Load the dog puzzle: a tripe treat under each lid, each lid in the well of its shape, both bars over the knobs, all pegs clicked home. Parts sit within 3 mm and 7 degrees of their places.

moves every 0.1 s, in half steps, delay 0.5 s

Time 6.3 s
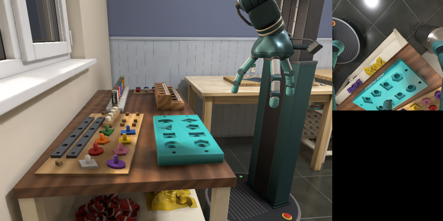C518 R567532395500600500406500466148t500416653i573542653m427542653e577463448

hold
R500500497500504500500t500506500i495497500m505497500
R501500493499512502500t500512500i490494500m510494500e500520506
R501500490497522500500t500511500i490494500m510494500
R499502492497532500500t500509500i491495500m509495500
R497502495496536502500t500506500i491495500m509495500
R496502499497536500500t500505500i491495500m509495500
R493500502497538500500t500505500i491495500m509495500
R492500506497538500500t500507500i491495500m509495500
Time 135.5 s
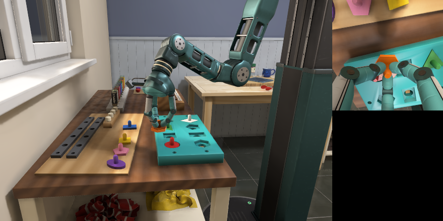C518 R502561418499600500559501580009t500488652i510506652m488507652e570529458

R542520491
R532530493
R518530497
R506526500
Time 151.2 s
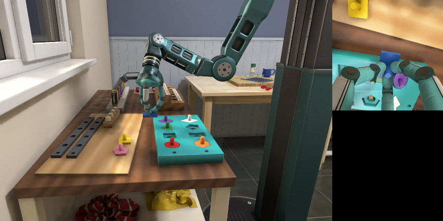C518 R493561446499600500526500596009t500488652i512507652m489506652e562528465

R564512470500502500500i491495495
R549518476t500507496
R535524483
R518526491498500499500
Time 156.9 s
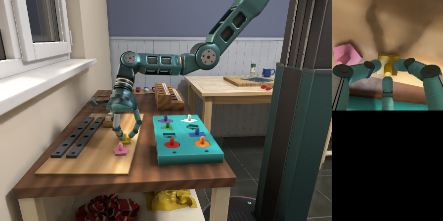C518 R467577428500600500526500596026t500479652i518511652m482511653e536513457

Ri496498500
Rt500505500i496498500m505497500
Ri496498500m505497500
Rt500505500i496498500
Rt500501500i499500500m502499499
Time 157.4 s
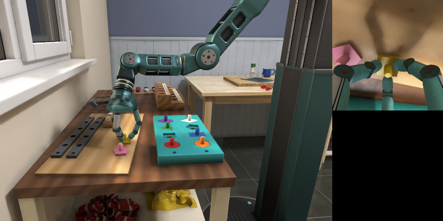C518 R466577428500600500526500596019t500483652i516509652m484509653e536513457

Rt500504498i495497497m507496496
Rt500508496i489494494m512493493
Rt500511494i486492492m515492491
R500496500
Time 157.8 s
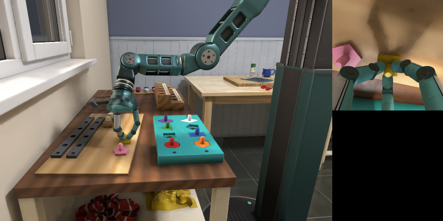C518 R467577428500600500526500596011t500487653i513508653m488507654e536513457

R500486500
R504472501t500506497i491495495m509495495
R514458502
R534456500500502500500
R559466498t500507496m510494494
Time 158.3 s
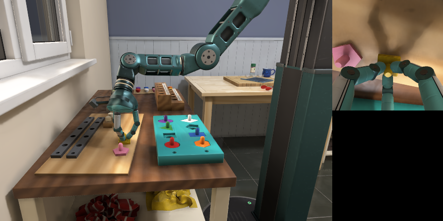C518 R466577428500600500526500596009t500488652i512507652m489506653e536513457

R581482497500504500500t500509496i489494494m512493493
R593492498t500510495i488493493m513492492
R595498499498504499500
R589500499500506497500i487492492
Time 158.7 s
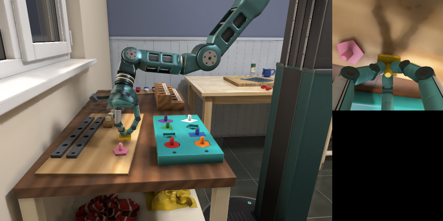C518 R468572428500600500526500596009t500487652i512507652m489506653e538514457

R575502498
R561502499500502500500
R545502499500502500500t500508496i490494494m511493493
R531504500t500507497i492495496m509494495
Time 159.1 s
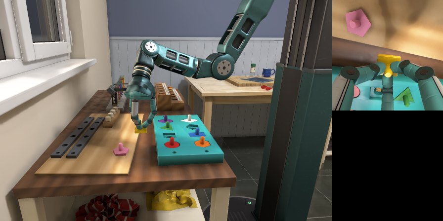C518 R484567427499600500529501596009t500488652i512507652m489506652e552523458

R517504499
R506502500
R500500500i491494495
hold
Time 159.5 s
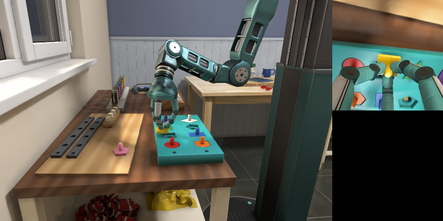C518 R502567427499600499532501595009t500488652i512507652m489506652e569529461

hold
R503506500500496500500
R504514501503494500500
R503518500503494500500
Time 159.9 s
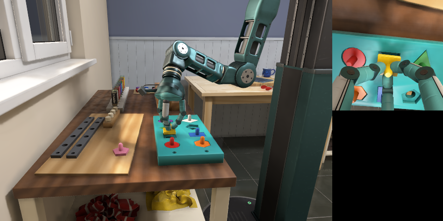C518 R505567427499600500532501595009t500487652i512507652m489506652e571530462

R500518500502496501500
R500518500
R502514501
R502508501
hold
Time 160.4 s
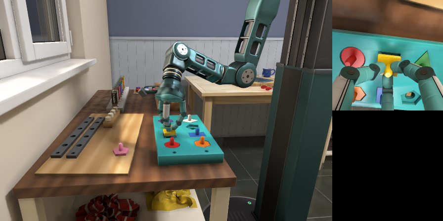C518 R506569427499600500530500595009t500487652i512507652m489506652e572530462

hold
R500500500t500506497i493495496m507495496
Rt500502499i498498499m503498499
R500498500t500499500i501500500m499500500
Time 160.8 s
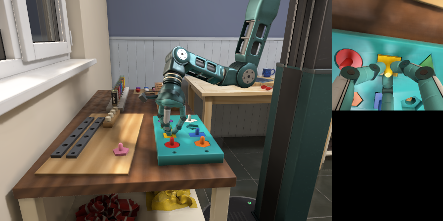C518 R506573427499600501528499596009t500487652i512507652m489506652e573530462

R500496500t500499500i501501500m499501500
R498488499t500498500i501501500m498501500
R497476497t500498500i502501500m498501500
R485464493t500494500i505503500m495503500
R468460486t500494500m494503500
R444472474500506500500i503502500
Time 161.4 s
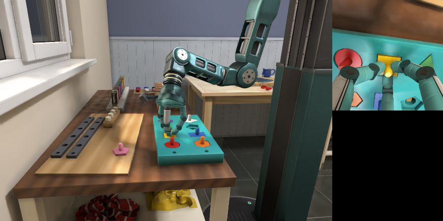C518 R506572427499600501528499596012t500486653i513508653m488507653e573530462

R423490464498514499500
R410504458498516499500
R405508457497514500500
R410510458499512502500
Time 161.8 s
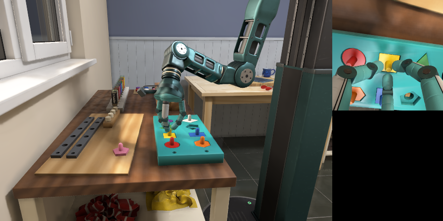C518 R502565425499600501528499596022t500481652i517510652m484509653e568529460

R419510463499512502500
R434512470499510502500
R450514479499506502500
R468514486
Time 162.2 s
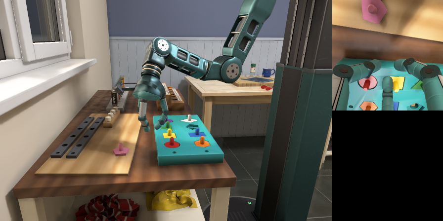C518 R487565418500600501537499593026t500479652i518511653m481511653e556524456

R479514490
R491510495
hold
hold
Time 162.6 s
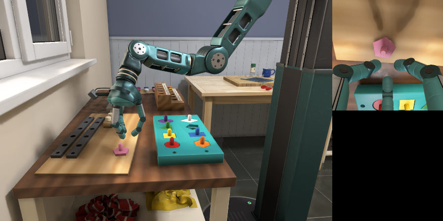C518 R469568411500600500544500590026t500479652i518511653m481511653e539514449

hold
R500506500
R500516500
R500526500
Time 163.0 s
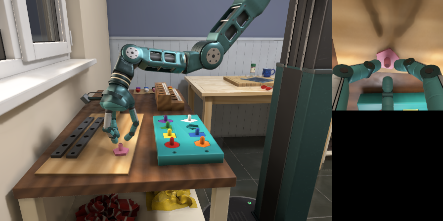C518 R466570409500600500544500590026t500479652i518511653m481511653e536511448

R500530500
R500526500
R500518500
R500510500
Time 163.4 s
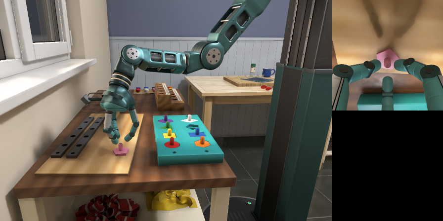C518 R466571409500600500544500590026t500479652i518511653m481511653e537512448

hold
hold
hold
Rt500505500i496497500m505497500
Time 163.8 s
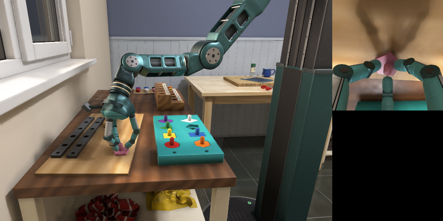C518 R467576409500600500544500590026t500479652i518511653m481511653e536511448

hold
Rt500505500i495497500m505497499
Rt500505500i495497500m506497499
Rt500505500i495497500m505497500
Rt500503500i498499500m502499500
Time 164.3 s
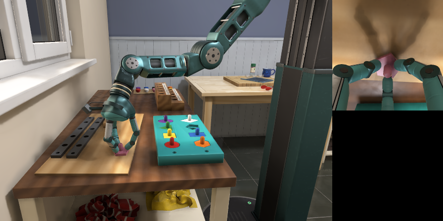C518 R466577409500600500544500590024t500480652i518510653m482510653e536511448

Rt500503498i495497497m505497497
Rt500507495i490494493m510494493
Rt500510494i486492491m513492491
Ri487493492
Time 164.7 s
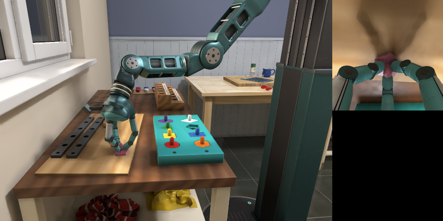C518 R467577409500600500544500590012t500486653i512507653m488507653e536511448

R500494500i488493493m512493493
R502484501
R502468501
R500450500
R510440506
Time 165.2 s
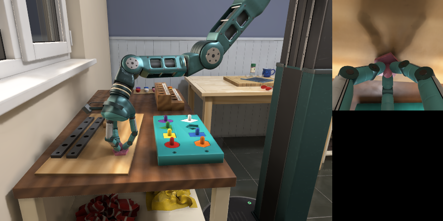C518 R467577409500600500544500590009t500487652i511506652m489506652e536511448

R528444516
R550460531501498498500
R568476544501492498500
R580490551501488498500
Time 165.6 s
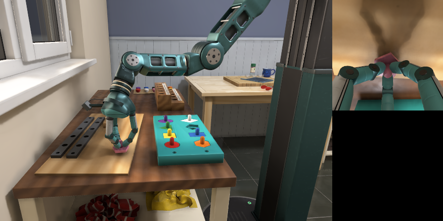C518 R467574409500600500544501590009t500487652i511506652m489506652e537512448

R584498552500488500500
R588500553500488500500
R587502555501490498500
R587502555500490497500
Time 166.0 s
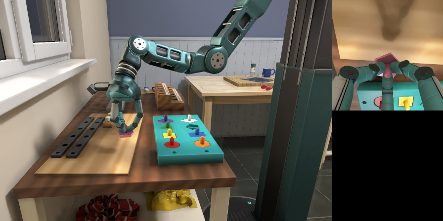C518 R474562414500600500543500590009t500487652i511506652m489506652e545519452

R587502555500490497500
R587502555501490498500
R584502552501488498500
R576504546501488498500
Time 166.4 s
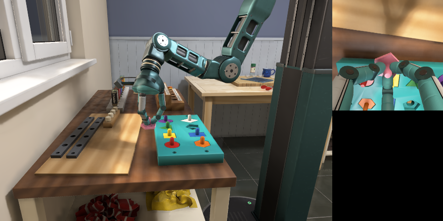C518 R493561425499600500535501594009t500487652i511506652m489506652e562527459

R562508539500490500500
R548514530500494500500
R539520525
R527524518501498498500
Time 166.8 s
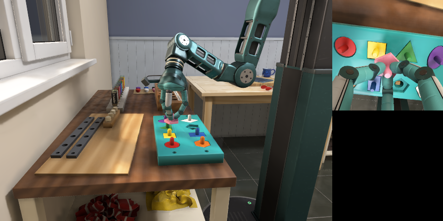C518 R512561437499600500528501596009t500487652i511506652m489506652e579531465

R514524509
R503518503
R500510500
hold
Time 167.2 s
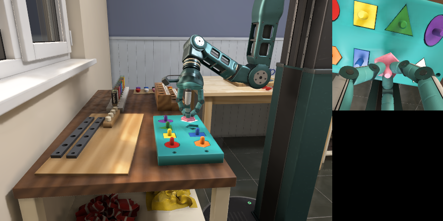C518 R524563444499600499522501597009t500487652i511506652m489506652e589532467

hold
hold
R500506500
R502514501502500501500
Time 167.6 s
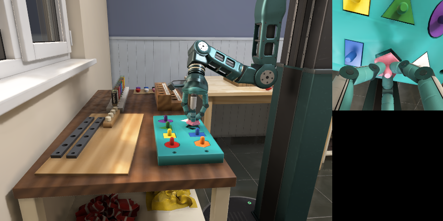C518 R528568447499600500521500598009t500487652i511506652m489506652e594531467

R502518501
R500516500
R500514500
R502512501
R500508500
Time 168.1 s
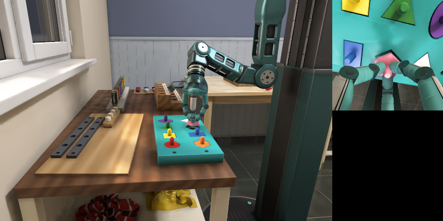C518 R528569447499600500522500598009t500487652i511506652m489506652e595531467

hold
R500500500
hold
Rt500507497i491494495m509494495
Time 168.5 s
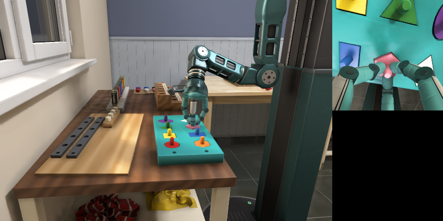C518 R528572447499600501521500598009t500487652i511506652m489506652e596531467

Rt500502499i497498498m503498498
R500498500t500499500i501500500m499500500
R500496500t500499500i501501500
R500494500t500498500i501501500m499501500
R500488500t500498500i502501500m498501500
R497478500t500494500i505503500m495503500
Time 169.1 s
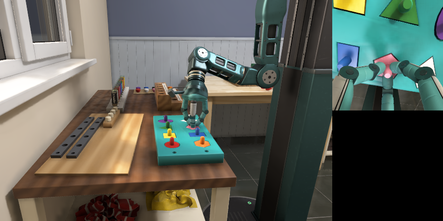C518 R528573447499600500521500598010t500487652i511507652m489506652e596531467

R480464499t500489500i510506500m490506500
R457458498499498502500t500484500i514508500m486508500
R434470497498492512500t500485500i514508500m486508500
R419484497497484519500
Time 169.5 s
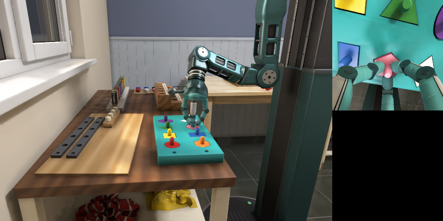C518 R528571447499600500521500598014t500484652i513508652m487508652e596531467

R406490494498482522500
R397492495499482523500
R392494495500482521500
R389494495500484521500
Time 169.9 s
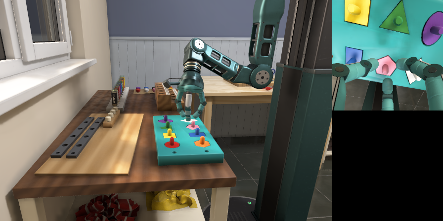C518 R521564447497600500520501598039t500471652i524514652m476514652e589532467

R389494495500484521500
R390494497500484521500
R392494495500484521500
R392494495502484523500
